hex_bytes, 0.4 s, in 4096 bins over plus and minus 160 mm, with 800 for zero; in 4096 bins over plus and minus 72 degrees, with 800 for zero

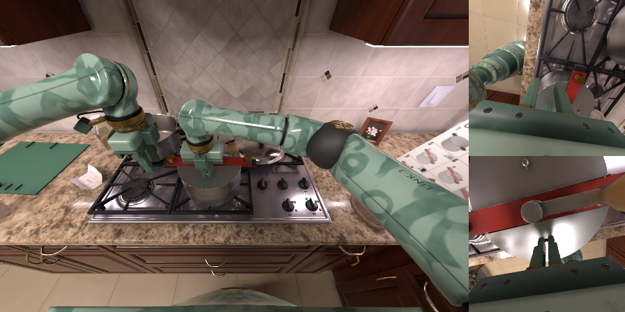R -88 399 321, 0 100 4, 100 0 -1, 7. L -223 313 287, 1 100 0, 1 0 100, 30. Base. Head 0 45. Camera 596, 0 71 71, 100 0 0

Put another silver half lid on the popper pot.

8067FC8377FF7C6805FFF800800800800800800BAE800800800800800
